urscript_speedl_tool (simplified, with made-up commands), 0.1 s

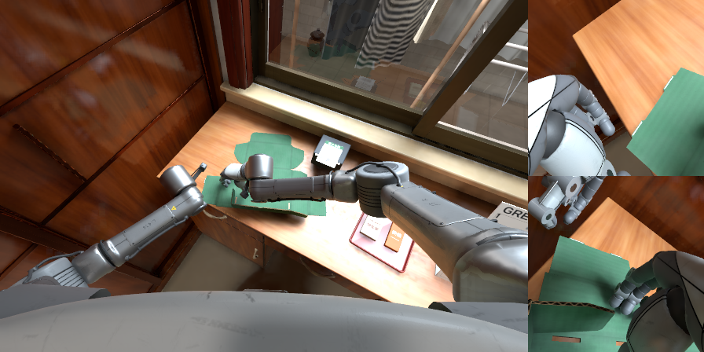R -112 797 442, 0 100 1, -85 -1 53, 59, tips 12 12 134, 25 87 135, 7 88 135, -12 89 131. L -247 791 379, 35 93 -10, 79 -35 -49, 27, tips 15 -21 122, 17 -80 123, 7 -47 81, -11 -44 72. Base. Head 2 58. Camera 815, 0 85 53, 100 0 0

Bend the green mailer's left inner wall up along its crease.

right: speedl(in_tool([0.000, 0.000, 0.000, 0.00, 0.00, 0.00]), a=5)
right: rq_move(109)
right: set_thumb([0.000, 0.000, 0.000])
right: set_index([0.006, 0.009, -0.003])
right: set_middle([0.000, 0.000, 0.000])
right: set_ring([0.000, 0.000, 0.000])
left: speedl(in_tool([0.013, 0.027, 0.063, 0.00, 0.02, -0.06]), a=5)
left: rq_move(189)
left: set_thumb([0.000, 0.000, 0.000])
left: set_index([0.000, 0.000, 0.000])
left: set_middle([0.000, 0.000, 0.000])
left: set_ring([0.000, 0.000, 0.000])
set_base([0.000, 0.000, 0.00])
set_head([0.00, 0.00])
